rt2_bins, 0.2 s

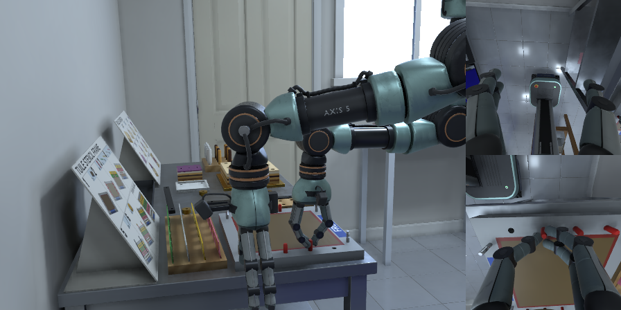R 426 -255 49, 4 1 -100, 100 3 4, 1, tips 0 -10 146, 12 10 147, -12 6 145. L 619 53 128, 0 0 -100, 0 -100 0, 126, tips 0 75 145, 12 -74 147, -12 -74 147. Base. Camera 731 687 450, -14 -97 -20, -99 15 -3

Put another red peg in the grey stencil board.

0 128 128 124 128 128 128 255 128 128 128 128 128 128 128 128 128 128 128 128 128 128 128 0 128 128 128 128 128 128 128 128 128 128 128 128
